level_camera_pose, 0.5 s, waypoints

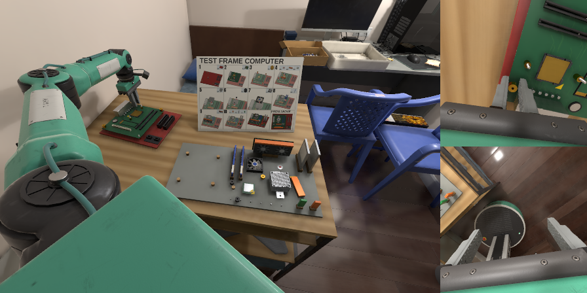R 430 293 65, 0 100 0, 77 0 -64, 110. L -406 533 781, 0 100 0, -23 0 -97, 17. Base. Head 40 47. Camera 577, 0 73 68, 100 0 0
R608573266500600500577500436110 L398633445500600500477500403017 B500500500 E500500

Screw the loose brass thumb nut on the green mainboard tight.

L398633447499600499573500431017
